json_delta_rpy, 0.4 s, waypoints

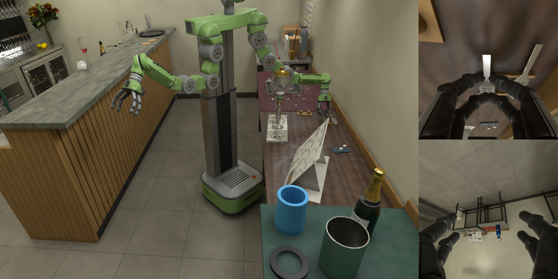R 158 -814 476, 26 -66 -71, 93 38 0, 99, tips 19 -58 147, 18 58 147, -18 58 147, -18 -58 147. L 445 541 45, 30 -30 -91, 72 70 0, 3, tips 18 7 146, 18 -12 146, -18 -4 145, -18 6 145. Base. Camera 1365 -1206 1022, -68 50 -53, 62 78 -7

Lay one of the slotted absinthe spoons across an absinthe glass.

{"right": {"position": {"x": -0.2, "y": 0.1, "z": 0.1}, "rotation": {"roll": 0.0, "pitch": -0.1, "yaw": 0.0}, "thumb": {"thumb_x": 0.0, "thumb_y": -0.1, "thumb_z": 0.0}, "index": {"index_x": 0.0, "index_y": 0.3, "index_z": 0.0}, "middle": {"middle_x": 0.0, "middle_y": 0.5, "middle_z": -0.2}, "ring": {"ring_x": 0.0, "ring_y": 0.1, "ring_z": 0.0}}, "left": {"position": {"x": -3.6, "y": 7.5, "z": 38.6}, "rotation": {"roll": 0.0, "pitch": 0.1, "yaw": -2.4}, "grip": 0.00, "thumb": {"thumb_x": -0.1, "thumb_y": -24.5, "thumb_z": -14.5}, "index": {"index_x": 0.0, "index_y": 35.5, "index_z": -21.5}, "middle": {"middle_x": 0.0, "middle_y": 31.0, "middle_z": -22.0}, "ring": {"ring_x": 0.0, "ring_y": -31.4, "ring_z": -20.5}}, "base": {"forward": 0.1, "left": -0.2, "turn_left": 0.0}}
